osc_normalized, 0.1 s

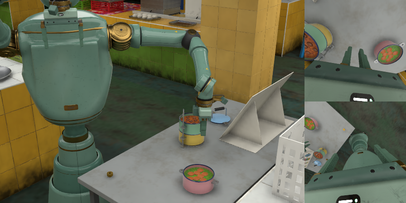R 348 9 1328, 0 0 -100, 0 -100 0, 110. L 354 536 922, 0 -1 -100, 98 -22 0, 22. Base. Camera 1684 70 1661, -90 17 -40, 19 98 -1

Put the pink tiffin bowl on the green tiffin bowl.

[0.000, 0.000, 0.000, 0.000, 0.000, 0.000, -1.00, 0.134, -0.015, -0.012, -0.001, 0.003, -0.150, 0.61, 0.000, 0.000, 0.000]
